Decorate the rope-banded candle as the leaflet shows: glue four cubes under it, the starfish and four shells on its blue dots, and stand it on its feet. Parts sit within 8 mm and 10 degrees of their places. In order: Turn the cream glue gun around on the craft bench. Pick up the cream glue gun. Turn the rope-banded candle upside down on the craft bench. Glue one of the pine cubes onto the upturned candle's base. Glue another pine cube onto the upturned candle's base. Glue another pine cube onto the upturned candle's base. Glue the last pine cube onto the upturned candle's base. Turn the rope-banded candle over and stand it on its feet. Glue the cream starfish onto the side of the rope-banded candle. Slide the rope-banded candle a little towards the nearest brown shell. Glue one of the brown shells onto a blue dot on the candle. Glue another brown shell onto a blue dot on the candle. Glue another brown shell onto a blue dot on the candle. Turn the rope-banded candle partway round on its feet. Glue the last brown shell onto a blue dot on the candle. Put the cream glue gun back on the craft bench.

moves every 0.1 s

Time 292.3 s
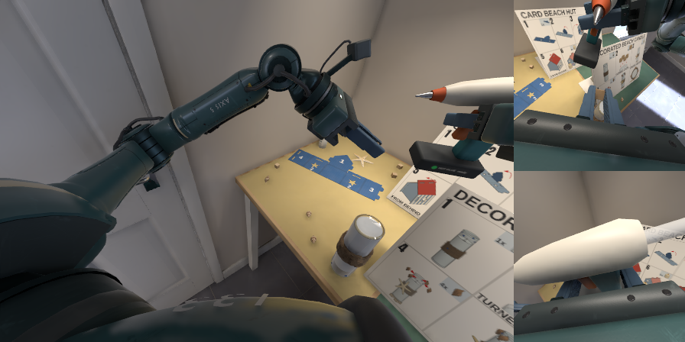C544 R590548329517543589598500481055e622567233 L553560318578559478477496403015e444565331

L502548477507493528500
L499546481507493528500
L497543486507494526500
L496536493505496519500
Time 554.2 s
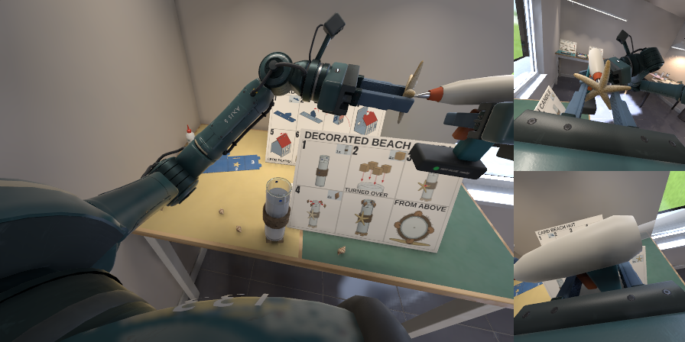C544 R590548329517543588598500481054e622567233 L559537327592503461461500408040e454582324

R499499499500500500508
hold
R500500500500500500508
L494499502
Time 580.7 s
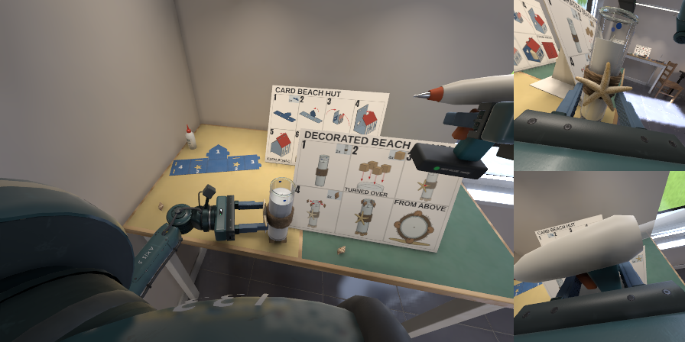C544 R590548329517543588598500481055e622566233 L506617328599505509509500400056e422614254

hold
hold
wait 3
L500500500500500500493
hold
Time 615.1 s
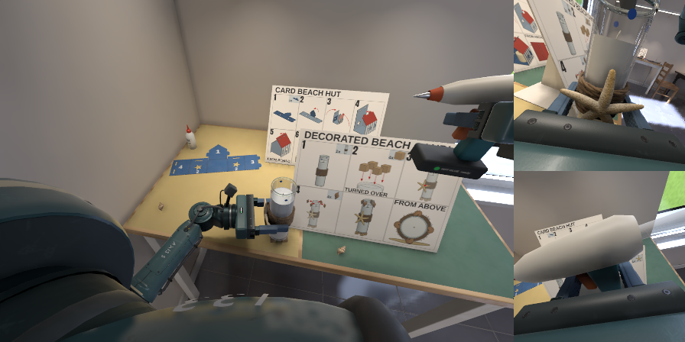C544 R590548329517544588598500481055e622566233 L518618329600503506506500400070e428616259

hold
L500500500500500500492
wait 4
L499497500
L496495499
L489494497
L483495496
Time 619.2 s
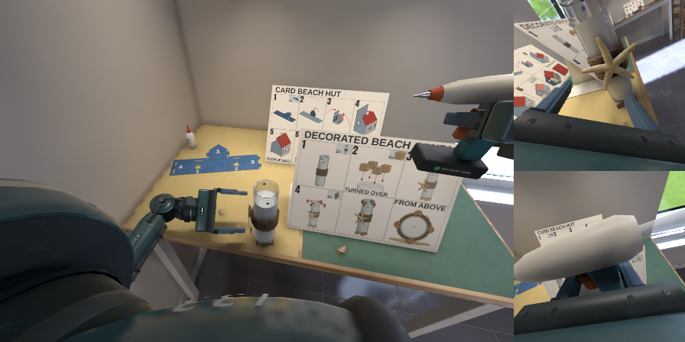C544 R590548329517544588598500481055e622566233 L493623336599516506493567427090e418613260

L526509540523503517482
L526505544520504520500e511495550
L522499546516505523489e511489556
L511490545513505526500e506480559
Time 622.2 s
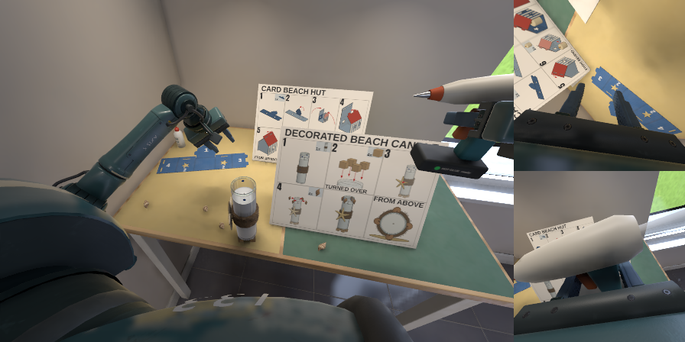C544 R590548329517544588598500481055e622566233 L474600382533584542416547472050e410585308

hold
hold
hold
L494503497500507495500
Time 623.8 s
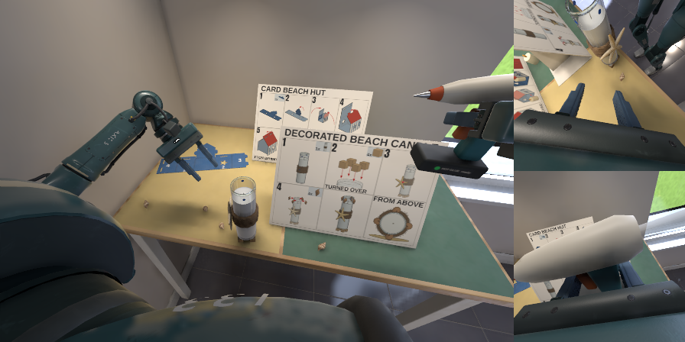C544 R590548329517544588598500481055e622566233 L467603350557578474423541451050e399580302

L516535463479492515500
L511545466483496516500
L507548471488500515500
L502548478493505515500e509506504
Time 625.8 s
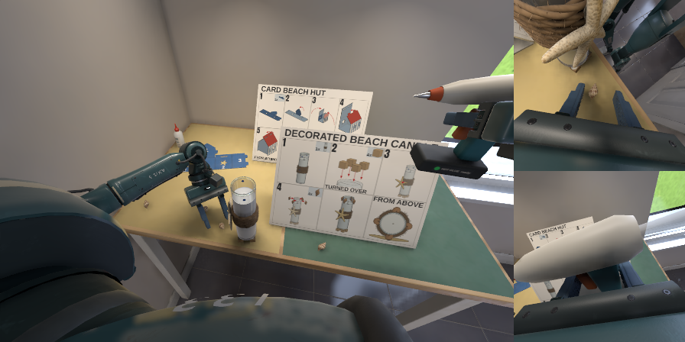C544 R590548329517544588598500481055e622566233 L471637334527585454414500449050e406588302

hold
L503501501
hold
hold
hold
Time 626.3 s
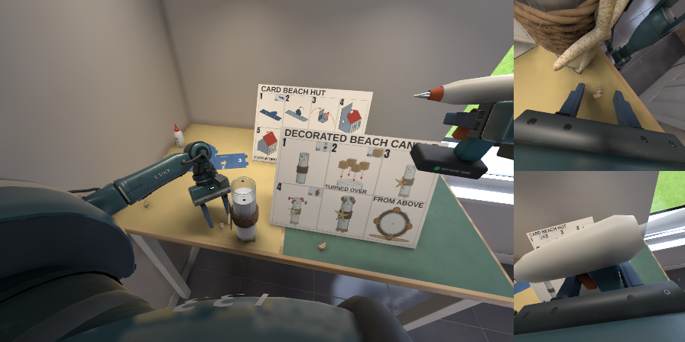C544 R590548329517544588598500481055e622566233 L473637335526585454413500451050e408589304

L500502499
L500504499499500500482
L500505499
L500505500
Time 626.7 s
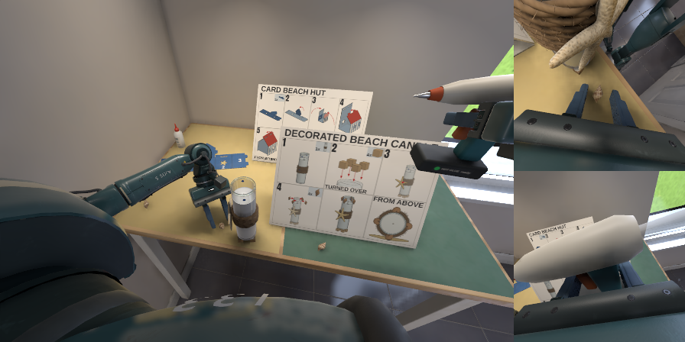C544 R590548329517544588598500481055e622566233 L473639334526585454413500451034e409589303

L500505500
L500505500
L500505500
L500506500
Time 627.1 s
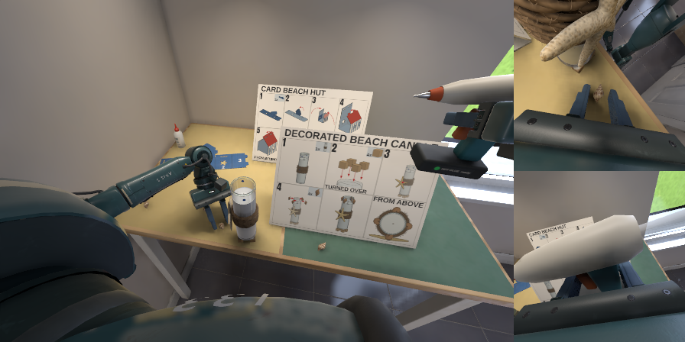C544 R590548329517544588598500481055e622566233 L473641335526585454413500451032e409590303

L500506500
L500505499
L500505500
L500500500
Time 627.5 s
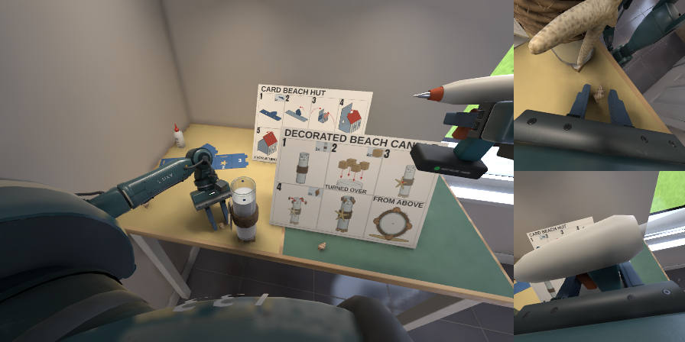C544 R590548329517544588598500481055e622566234 L473642335526585454413500451032e410590303

hold
hold
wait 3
L499499500
L499498500
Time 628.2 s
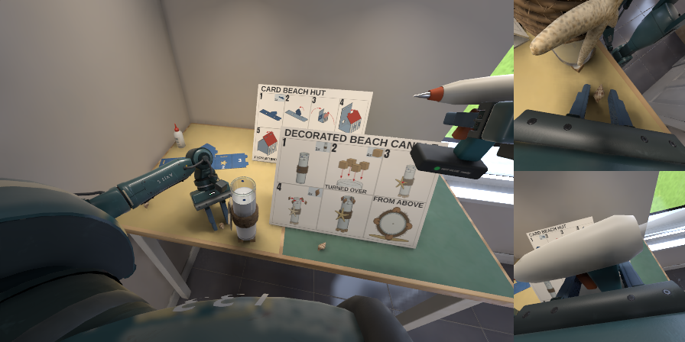C544 R590548329517544588598500481055e622566233 L473642335526585454413500451032e409590303

hold
L500499500500500499480
L500499500
L500499500500500500500
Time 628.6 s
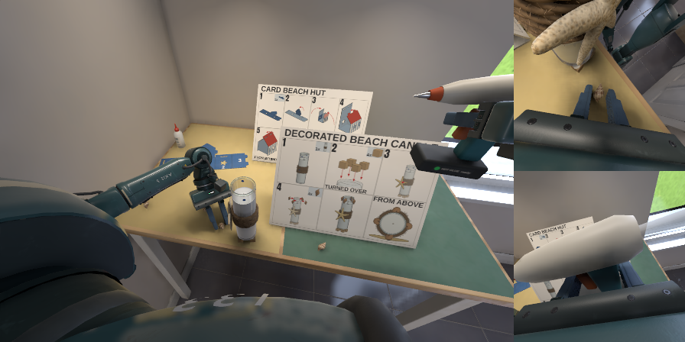C544 R590548329517544588598500481055e622566233 L473642335527584454413500450021e409590303

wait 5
L500501499
hold
hold
L501490499
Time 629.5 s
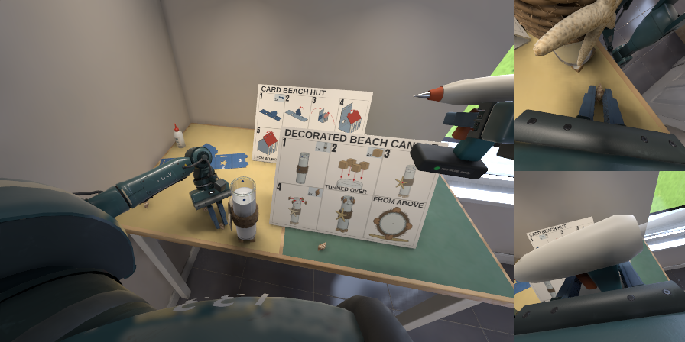C544 R590548329517544588598500481055e622566233 L473641335526585454413500451014e409590303

L501477499500501499500
L500462499502504494500
L498454497502507490500e483481502
L498448494500505488500e480475503
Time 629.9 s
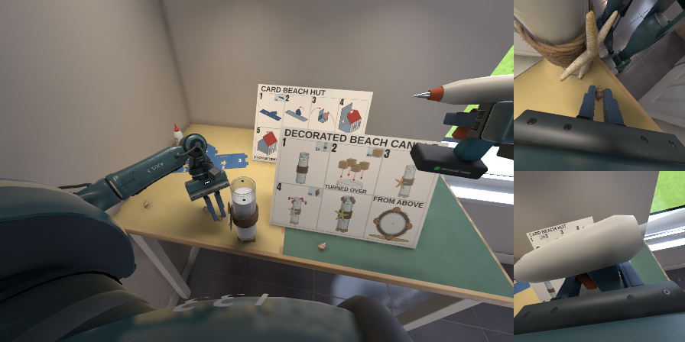C544 R590548329517544588598500481055e622566233 L473627334530583454411508455014e405585304

L499445493497502488500
L501443491494499487500
L504442491492497487500
L508442491491494487500
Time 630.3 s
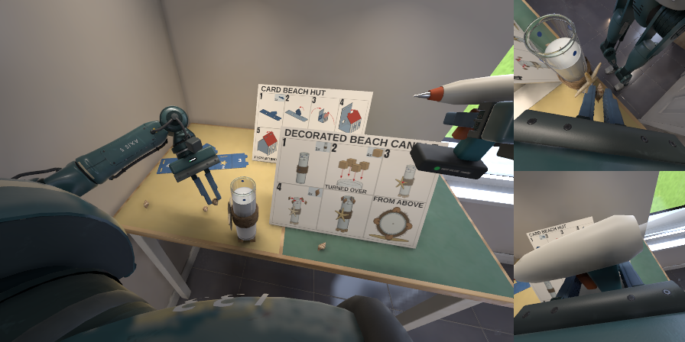C544 R590548329517544588598500481055e622566233 L473604330544573449413520454014e398577304

L512441492489492487500
L517443492488491487500
L522444494487490487500
L528446496486489487500
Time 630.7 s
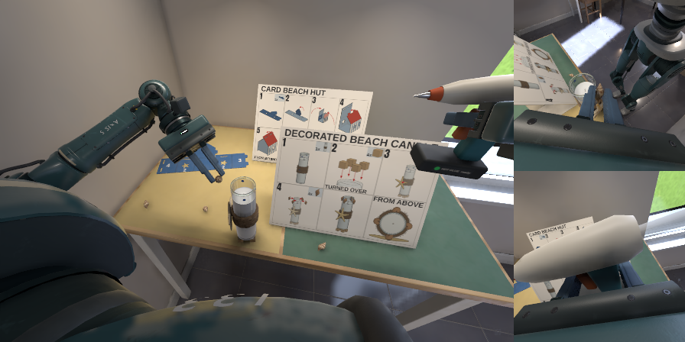C544 R590548329517544588598500481055e622566233 L480580327563555445425527440014e397574304

L533448498485488488500
L538452500485488488500
L542456502486488488500
L546462504487488490500
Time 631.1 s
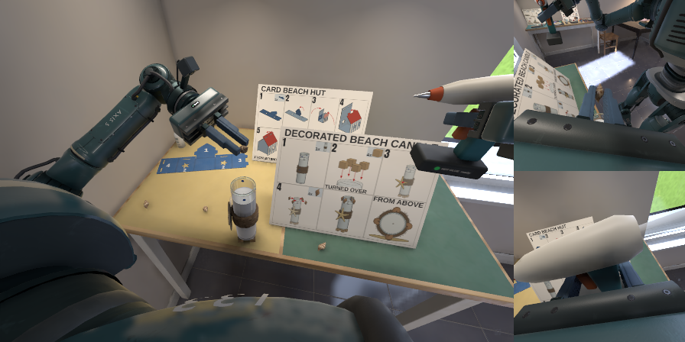C544 R590548329517544588598500481055e622566233 L495559326580532448441524423014e403577309

L549465505487489491500
L551470506488490492500
L553474507489490492500
L554479507490491494500
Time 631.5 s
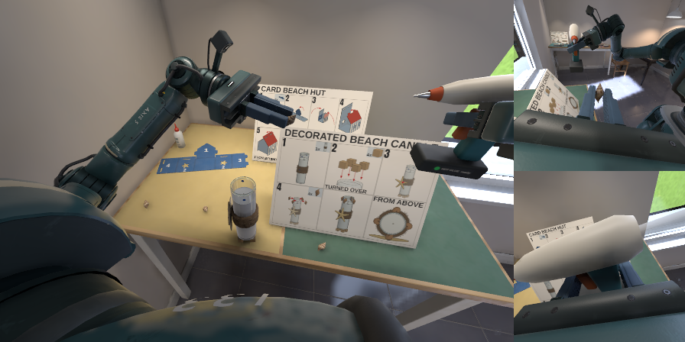C544 R590548329517544588598500481055e622566233 L516546329589513457455516412014e416581316

L555482506490492495500
L555486505491494497500
L556490504492496498500
L554494500494499501500
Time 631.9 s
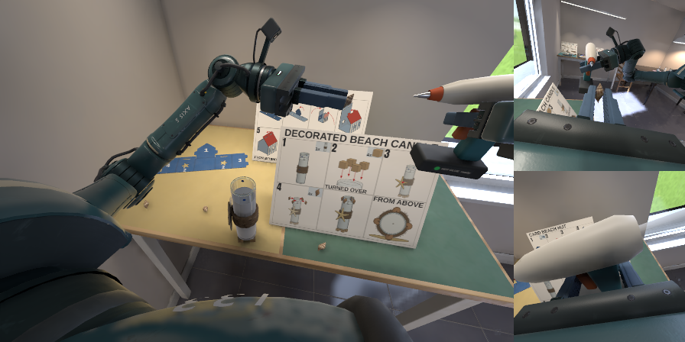C544 R590548329517544588598500481055e622566233 L539539331593503462462505407014e433581323

L550497495495501503500
L539500492
L527502492499500501500
L514503495
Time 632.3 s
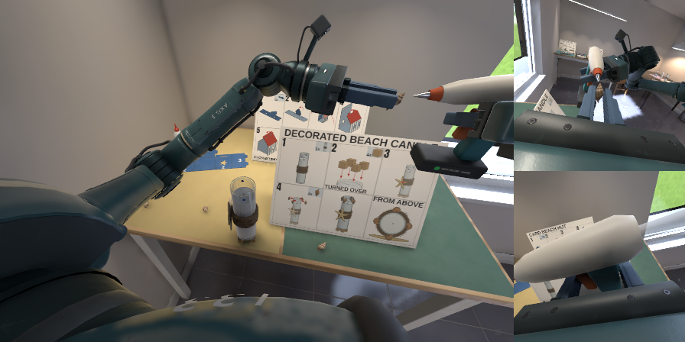C544 R590548329517544588598500481055e622566233 L556538328592503461461500408014e447578326

hold
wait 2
L500500500
hold
B504501500
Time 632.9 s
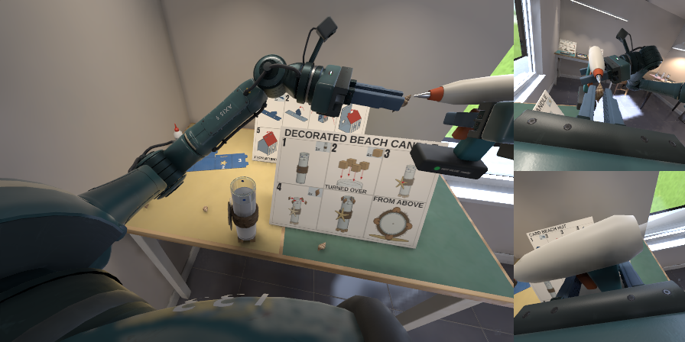C544 R590548329517544588598500481055e622566233 L557538327592503461461500408014e448578326

B514504500
B529508500
B543512500
B553515500
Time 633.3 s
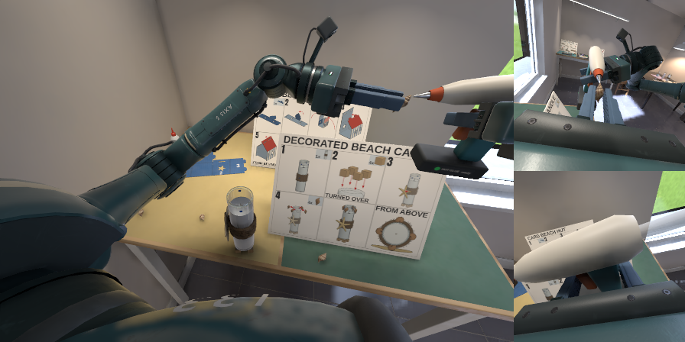C544 R590548329517544588598500481055e622566234 L557538327592503461461500408014e448578327

B556516501
B553515501
B545512500
B533509500
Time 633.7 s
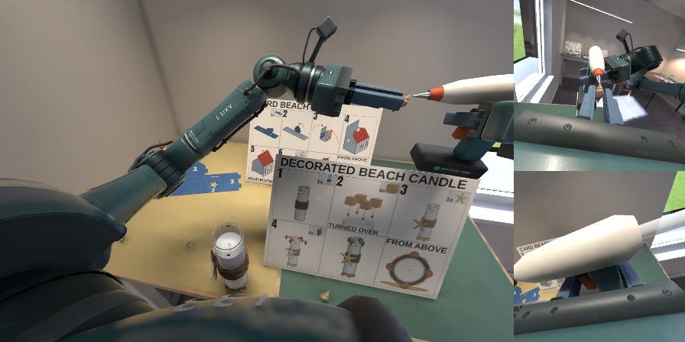C544 R590548329517544588598500481055e622566233 L557538327592503461461499408014e448578325

B517505500
hold
hold
hold
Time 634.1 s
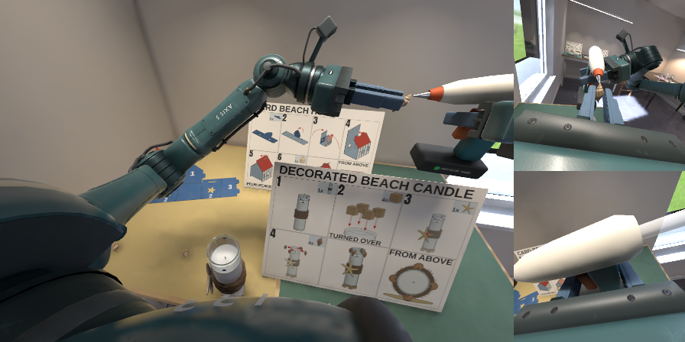C544 R590548329517544588598500481055e622566234 L557538327592503461461500408014e448578326

hold
hold
hold
hold
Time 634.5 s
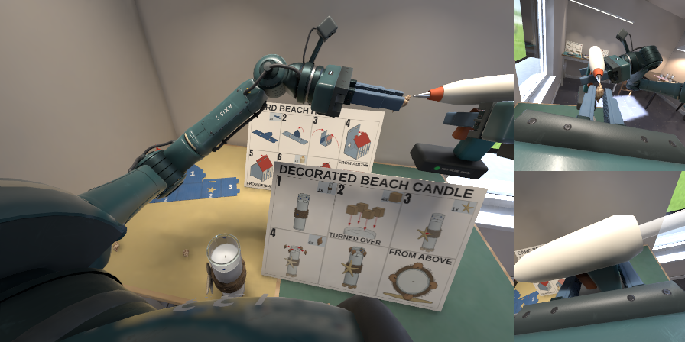C544 R590548329517544588598500481055e622566233 L557538327592503461461500408014e448578326

hold
R500499500500500500506 L500499500
L500494500
L501489499
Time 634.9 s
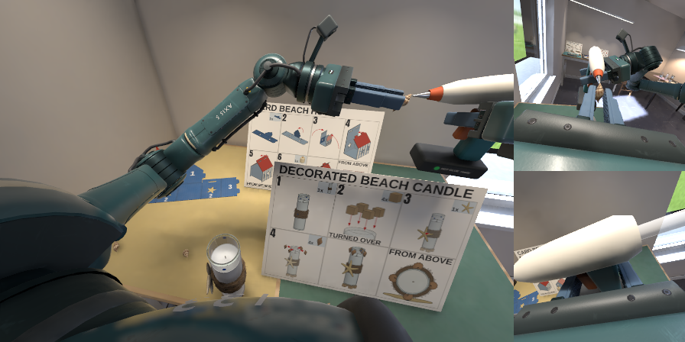C544 R590548329517544588598500481054e622566233 L557537327592503461461500408014e448578326

L502488499
L503489499
hold
hold
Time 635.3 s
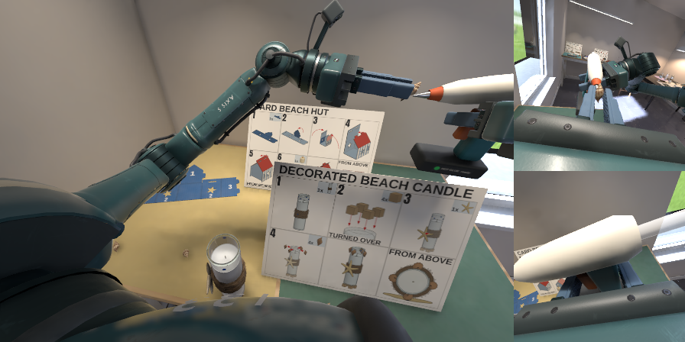C544 R590548329517544588598500481054e622566233 L558533327592503461461500408014e450575328

L499499500
R500500500500500500490
hold
hold
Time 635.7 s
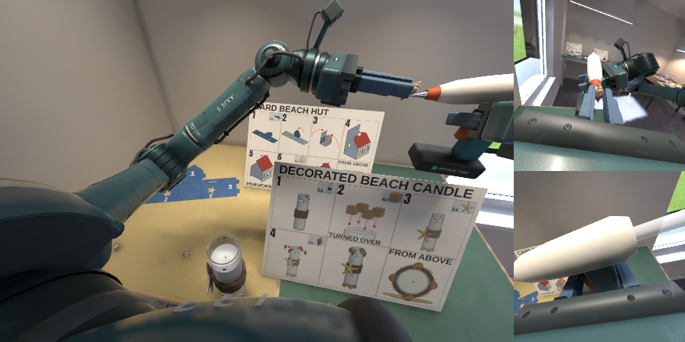C544 R590548329517544588598500481048e622566233 L558533327592503461461500408014e449575328

L500500500
R499499499
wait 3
R500499500500500500508
hold
hold
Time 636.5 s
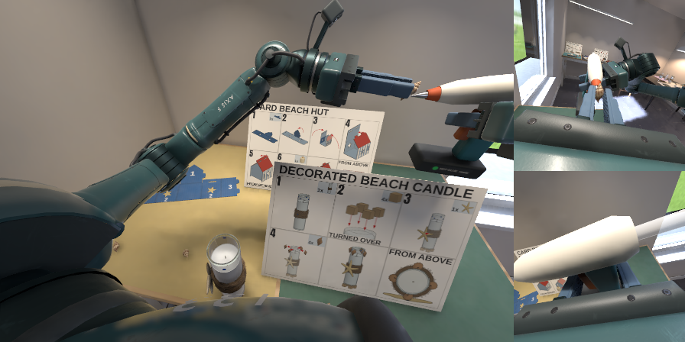C544 R590548329517544588598500481050e622566233 L558533327592503461461500408014e450575328

R500499500500500500508
hold
R500499499500500500508
hold
R500499499500500501508
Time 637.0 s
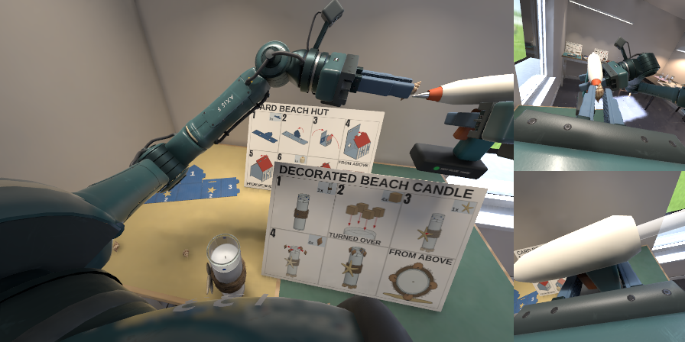C544 R590548329517544588598500481052e622566233 L558533327592503461461500408014e450575328

hold
R500499500500500500508
hold
R499499500500500500508 L498500500
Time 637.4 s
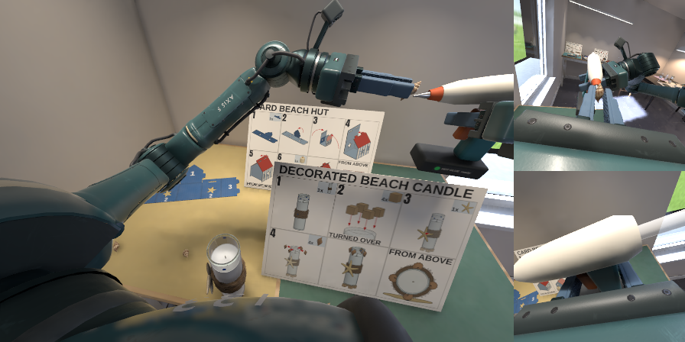C544 R590548329517544588598500481054e622566233 L558533327592503461461500408014e449575328

L490500504500500501500
R499499500500500500508 L482500508498499504500
L477503509493497511500
R500499499 L475506507489496519500
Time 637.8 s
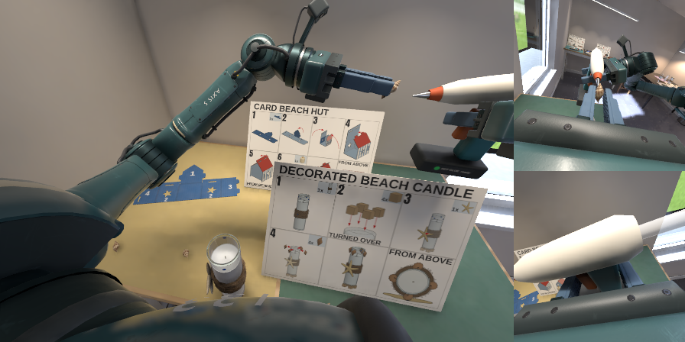C544 R590548329517544588598500481055e622566233 L550534330592511463464489407014e444573328

L475511504486495523500
L475513502485495524500
L475517499485495525500
L474519497485495526500
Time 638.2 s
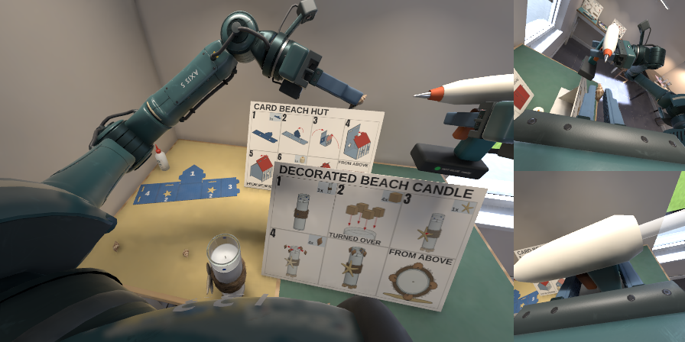C544 R590548329517544588598500481055e622566233 L540540331587536465481459411014e434563330

L475522494485494525500
L475523492485494525500
L474524491485495525500
L473524490485495525500
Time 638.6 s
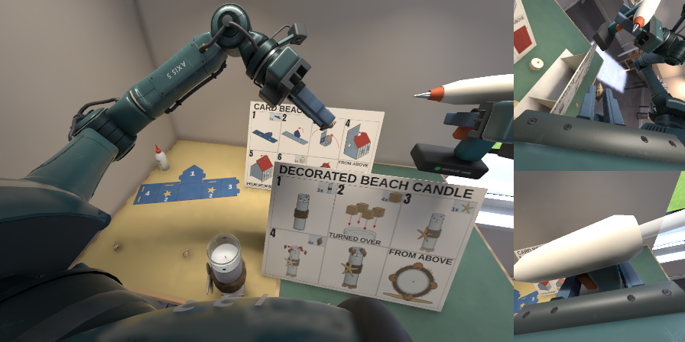C544 R590548329517544588598500481055e622566233 L529550327573557461507438422014e427557330

L473525490485495525500
L472525489485494525500
L471525489485494525500
L470524489485494525500
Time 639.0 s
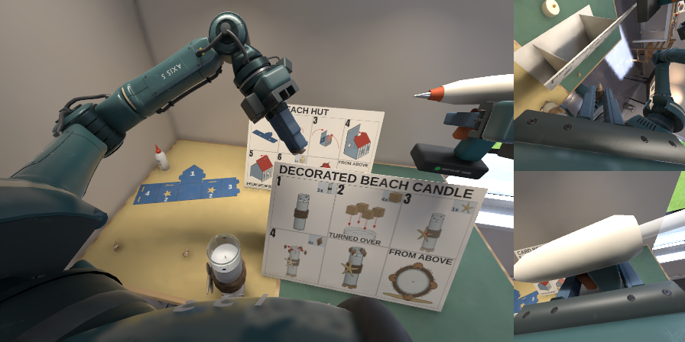C544 R590548329517544588598500481055e622566233 L517561323553571453537431438014e423554329

L469524489485494525500
L468524489485494525500
L467523489485493525500
L466522489485493525500
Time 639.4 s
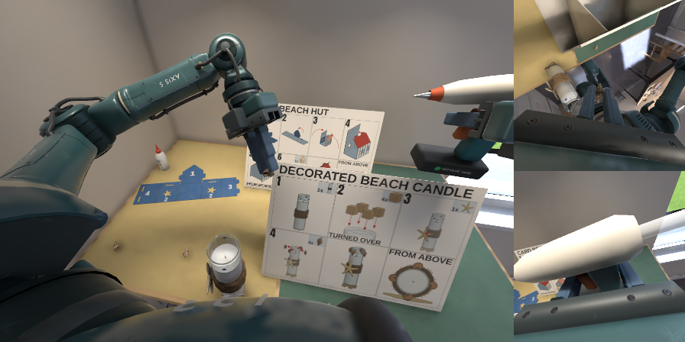C544 R590548329517544588598500481055e622566233 L503571318531574441567439459014e419554328

L465522490485492524500
L464521490485491524500
L462521490485491523500
L461520490485490523500
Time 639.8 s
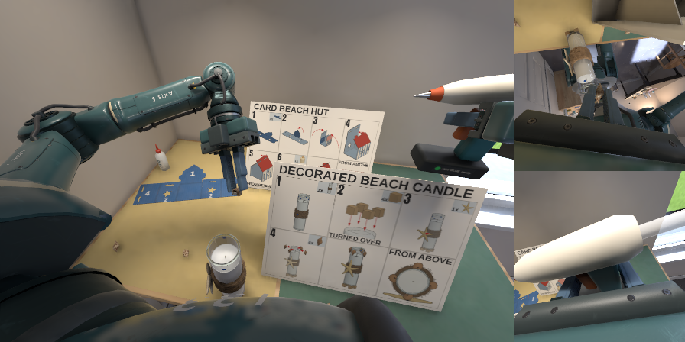C544 R590548329517544588598500481055e622566233 L488580314516567428589459481014e413555324

L461519491485489522500
L462518492485489520500
L469515494487490516500
L478511495490492511500
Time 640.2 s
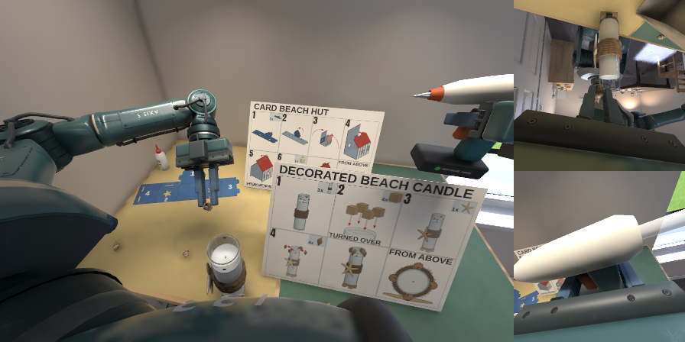C544 R590548329517544588598500481055e622566233 L474587311511555417598483502014e404556318

L488506497495496506500
hold
hold
hold
